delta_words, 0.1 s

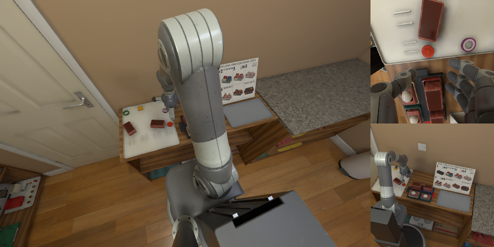R -86 665 522, 1 100 0, -11 0 99, 64, tips 0 -45 176, 30 42 178, 0 42 178, -30 43 178. Base. Camera 789, 0 84 55, 100 0 0

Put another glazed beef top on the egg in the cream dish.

R left 47 down 7 near 11 cw 4 open 1t500499500i500500500m500500500r500500500 B500500500
